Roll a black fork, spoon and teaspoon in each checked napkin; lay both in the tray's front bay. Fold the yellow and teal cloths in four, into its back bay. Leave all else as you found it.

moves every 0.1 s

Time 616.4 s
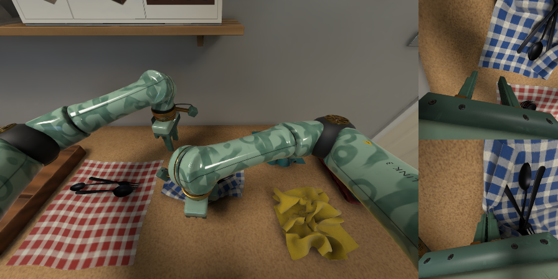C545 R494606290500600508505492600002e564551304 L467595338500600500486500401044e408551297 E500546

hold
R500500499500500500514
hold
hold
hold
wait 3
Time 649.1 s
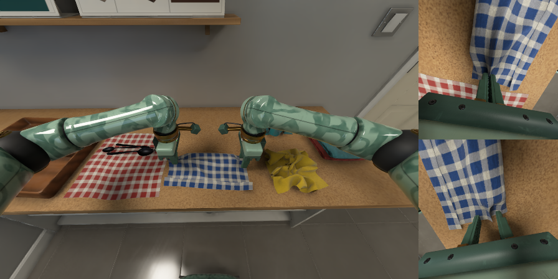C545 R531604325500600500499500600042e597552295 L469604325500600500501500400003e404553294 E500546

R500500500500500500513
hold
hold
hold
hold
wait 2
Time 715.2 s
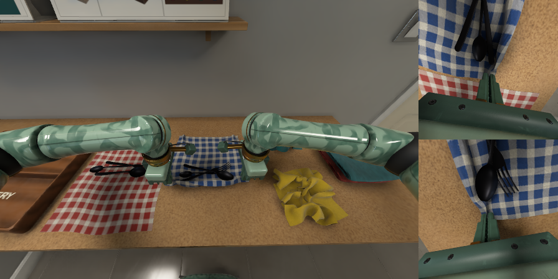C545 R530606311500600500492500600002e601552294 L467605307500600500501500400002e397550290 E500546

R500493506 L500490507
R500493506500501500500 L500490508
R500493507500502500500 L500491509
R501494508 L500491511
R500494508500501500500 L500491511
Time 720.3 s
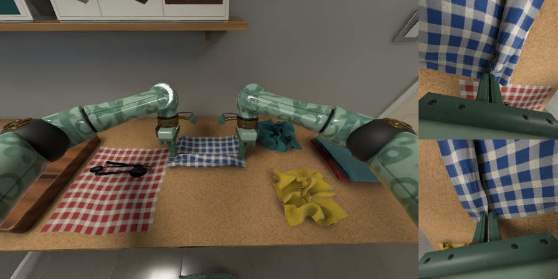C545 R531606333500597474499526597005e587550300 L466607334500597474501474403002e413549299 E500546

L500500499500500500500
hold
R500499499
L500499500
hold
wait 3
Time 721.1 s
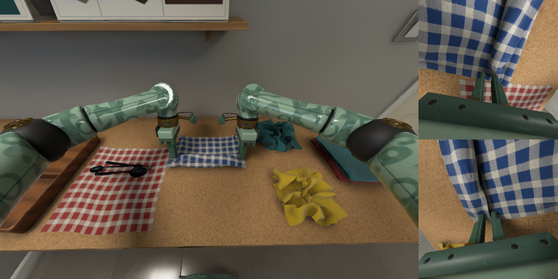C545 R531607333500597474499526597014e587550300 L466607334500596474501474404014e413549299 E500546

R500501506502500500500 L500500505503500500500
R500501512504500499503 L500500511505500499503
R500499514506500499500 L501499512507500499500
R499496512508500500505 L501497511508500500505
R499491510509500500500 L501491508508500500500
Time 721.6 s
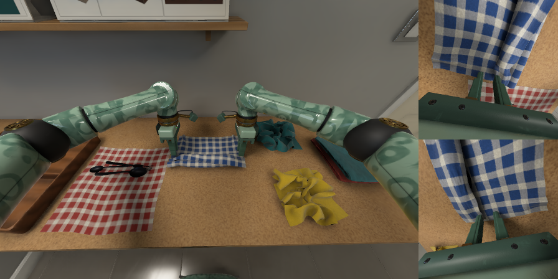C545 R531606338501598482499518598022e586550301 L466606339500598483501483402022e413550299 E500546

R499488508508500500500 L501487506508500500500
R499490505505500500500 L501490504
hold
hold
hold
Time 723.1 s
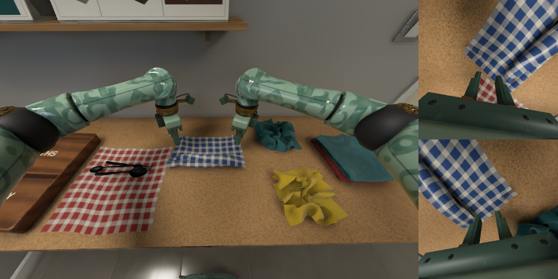C545 R529597346500600499545501589029e586542302 L468597345500600499546499411030e412543299 E500546

R498499506502518500500 L502499506502481500500
R498500506501519501503 L502499506502481500500
R498499507501519501500 L502499506502481499500
R498499507501519501500 L502499506501481499503
R497499506501519501500 L503500506501481499500
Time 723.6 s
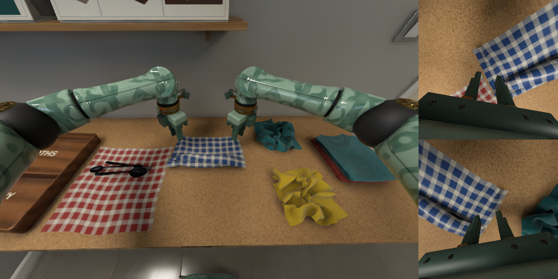C545 R528596350499600502572499569032e585540302 L468596349501600502574501433033e413541300 E500546

R497500506501519501500 L503500507501481499500
R498500506501519501500 L502500506502481499500
R498500506501519501503 L502499506502481499500
R498500506501518500500 L502499506501482499500
R497500506501517500500 L502500506501483500500
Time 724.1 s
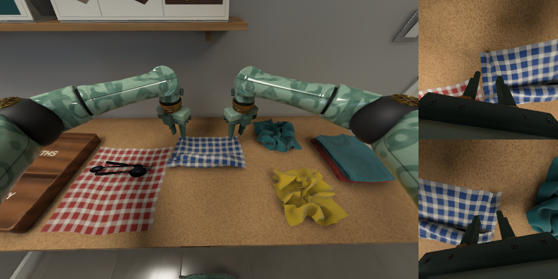C545 R527597353499600504591499540035e582538303 L470597353501600505592501462033e416539301 E500546

R497500506501517501500 L502501506501483500500
R498501505501516501500 L502501506501484499503
R498501505501515501500 L502500505501485499500
R498501505501514501500 L502501505501486499500
R498501504501513500500 L502501505501486500500
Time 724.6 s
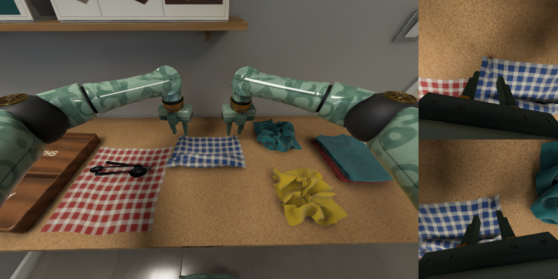C545 R526597356499600506599500513035e579537304 L471597356501600506599500489036e419538302 E500546

R499501504501512500500 L502501504501488500500
R499500502501508500500 L501500502501493500500
hold
hold
hold
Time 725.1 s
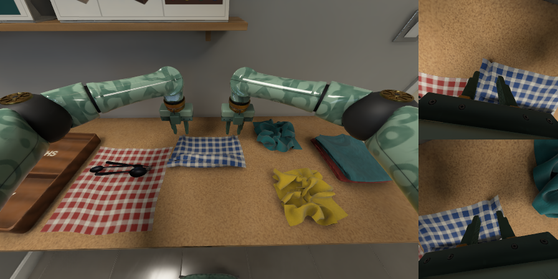C545 R525598357500600507600500501035e578537304 L471598357500600507600500501036e420538302 E500546

R503503503499500500500 L500502502500500500497
R506507506498500500495 L500506504499500499495
R506511507497499501500 L501510506498500499497
R505513506 L501512505497500500500
R504513504498500500500 L501513504
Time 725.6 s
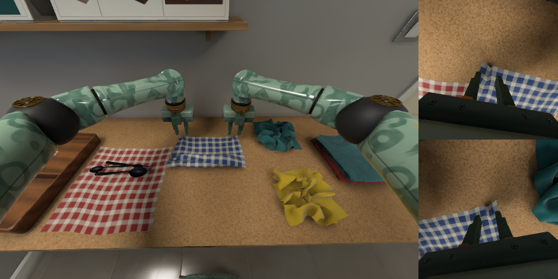C545 R527601360499600504600501502030e576540304 L471601359500600505600500501030e423540303 E500546

R502514502 L501513502498500500500
R501513501499500500500 L500513501
R500512500499500500500 L501513500
R500507500 L501507500500500500500
R500502500
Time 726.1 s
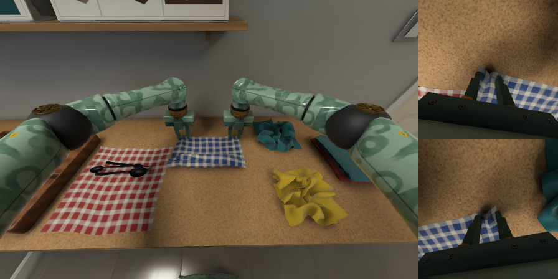C545 R528608361499600501600500501030e574544304 L472608360500600502600500501030e426544303 E500546

hold
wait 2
R500500499
R500501499 L500501499
R500502499 L500502499
R500502500 L500502500
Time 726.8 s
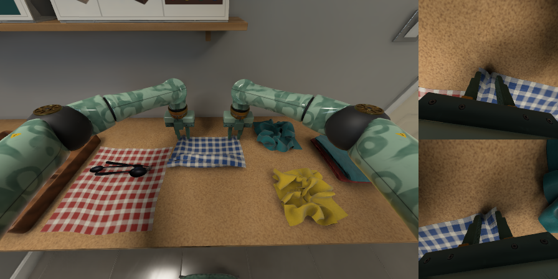C545 R528609361500600502600500501030e574544304 L472609360500600502600500501030e426545303 E500546

R500502500 L500501500
R500502499 L500501500
R500503499500500500495 L500501499500500500495
L501501500
R498502499500500500495 L501501500500500500496
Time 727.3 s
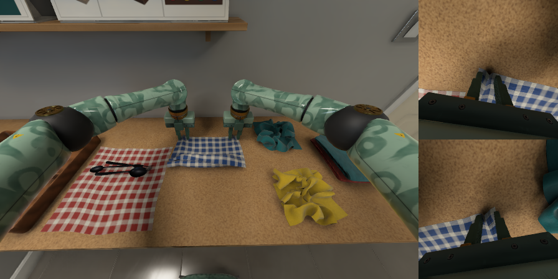C545 R528609361500600502600500501021e574545305 L472610360500600502600500501021e426545303 E500546

L501501500
R497502500500500501495 L501501500500500500495
R497502500 L502502500
R497502499500500501496 L502502500500500500495
L502502500
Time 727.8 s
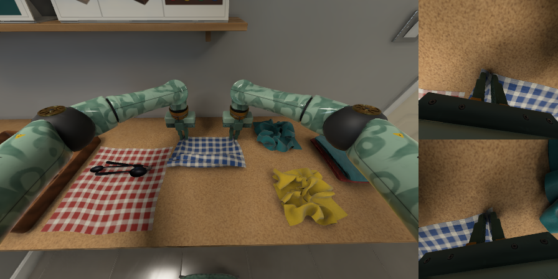C545 R527609361500600502600500501012e573545305 L472610360500600502600500501012e427545304 E500546

R497503500500500500497 L502502500500500499497
L503502499
R497502500500500501497 L503501499500500500497
R497502499500500501500 L503502500
R499502499500500500497 L502502500500500500497
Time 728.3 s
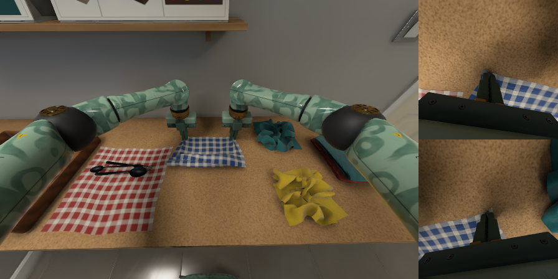C545 R527609361500600502600500501003e573545305 L473610360500600502600500501002e428545304 E500546

R498502500
R498503500
L502501500500500500505
L502502500
R499502499500500501505 L501502500
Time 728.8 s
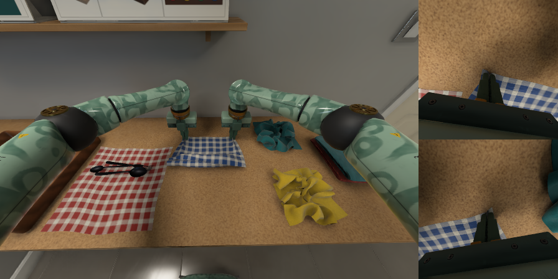C545 R526609361500600502600500501002e572545305 L473610360500600502600500501002e428545304 E500546

hold
hold
R499503500
hold
hold
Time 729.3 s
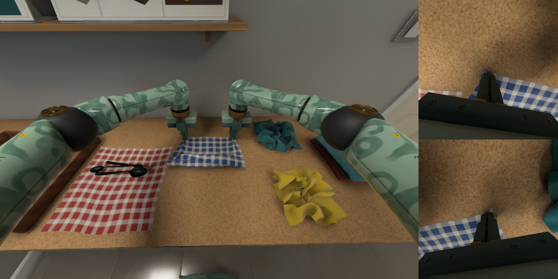C545 R526609361500600502600500501002e572545305 L473610360500600502600500501002e428545304 E500546

R499497498501500500500 L500496498501500499500
R499492495502500500500 L499490496502500499500
R500487493503500500500 L499485494503500500500
R500484491503500500500 L499484492503500500500
R500484491504501500500 L499485491504500500500
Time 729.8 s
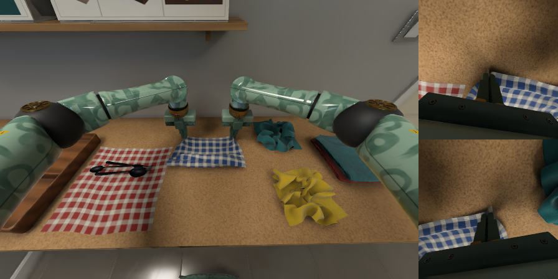C545 R526605359500600506600500501002e577542304 L473605358501600506600499501002e423542303 E500546

R500485490504501500500 L498485491504500500500
R500484488504500500500 L498485488504500500500
R501484486504500500500 L499484486504500500500
R500484485504500500500 L498485484504500500500
R500485484505500500500 L498485484505500500500
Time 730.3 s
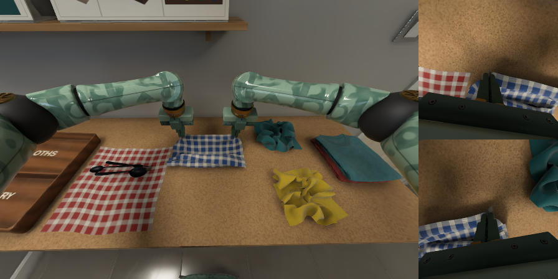C545 R526596352500599515600500501002e585536302 L473596351501599515600499501002e415537301 E500546

R500485484505500500500 L498486484505500500500
R500486483505500500500 L499487484505500501500
R500487483505500500500 L499487484505500501500
R500488483505500500500 L499488483505500500500
R500488484505500500500 L499488484505500500500
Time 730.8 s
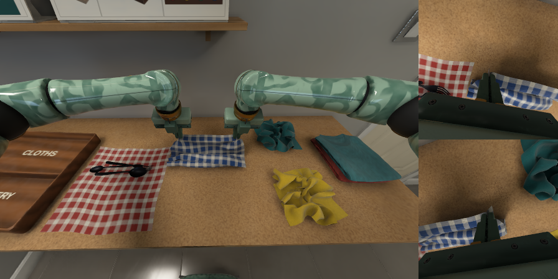C545 R526590343499597525600501501002e591531300 L472590343501597525600499501002e407532297 E500546

R500489484505500500500 L499490484505500500500
R500491484504500500500 L499491485505500501500
R501492485504500499500 L499492485504500501500
R501493486504500499500 L499493486504500500500
R501494488504500500500 L499494487504500500500
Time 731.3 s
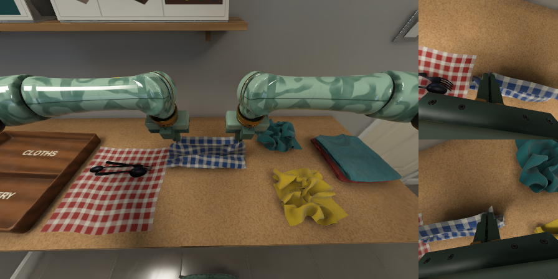C545 R526585336499595533600500501002e595527297 L472585335501594533600499501002e403529295 E500546

R501496492 L499496492
L500498497
R501500500500500499500
hold
hold
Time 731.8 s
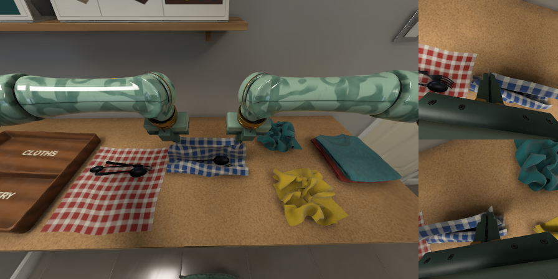C545 R526585335499594534600501501002e596526297 L472585334501594534600499501002e403528295 E500546

hold
hold
R500500500
hold
R500498498 L500498498
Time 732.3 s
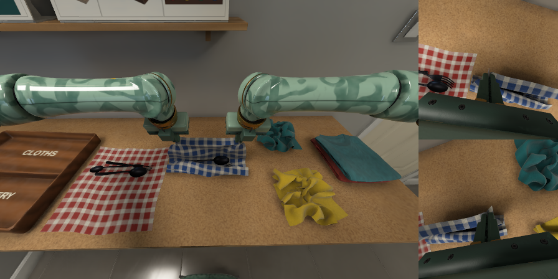C545 R526585335499594534600500501002e596526297 L472585334501594534600499501002e403528295 E500546

R501495496 L500495496
R501492494 L500493494500500501500
R500492493 L500492493
R500492492 L500492493
R500491492500499499500 L500491492500501501500
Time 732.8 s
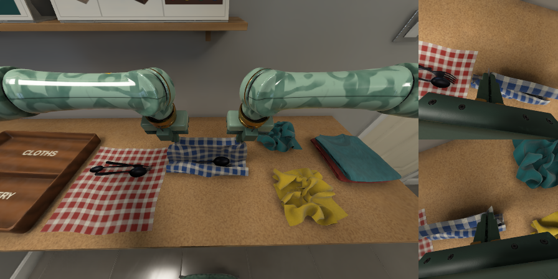C545 R526581332500594534600500501002e597523296 L472581331500594534600500501002e402525294 E500546

R500490491 L500490492
R500491491 L500490491
R500491491 L500490491
R500491491 L500491491
R501491491 L500491492
